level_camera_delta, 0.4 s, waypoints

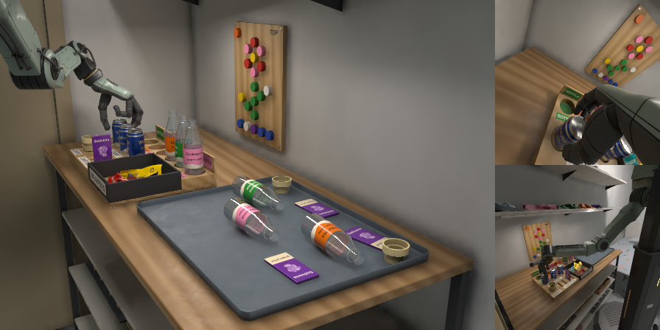R -420 411 1714, 1 100 -1, 97 -1 26, 64, tips 20 14 149, 31 97 150, 8 98 150, -13 48 80. Base. Camera 523, 0 31 95, 100 0 0

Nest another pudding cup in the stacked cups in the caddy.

R503466497500500500501t500500500i500500500m500500500r500500500 B500500500
